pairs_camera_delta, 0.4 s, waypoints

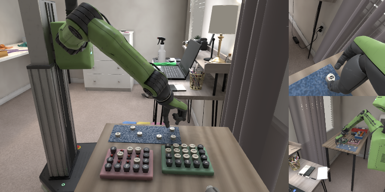R 112 108 801, -3 90 44, 88 -19 44, 17, tips 15 24 125, 15 69 125, 7 44 74, -10 41 66. Base. Camera 434, 1 -93 -37

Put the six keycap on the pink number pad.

position x=+0 y=+13 z=+5 rotation rx=-2.6 ry=+1.5 rz=-0.2 grip=-1 thumb thumb_x=+1 thumb_y=+1 thumb_z=+0 index index_x=+0 index_y=+0 index_z=+0 middle middle_x=-1 middle_y=+0 middle_z=+0 ring ring_x=+0 ring_y=+0 ring_z=+0 | base forward=+0 left=+0 turn_left=+0.0
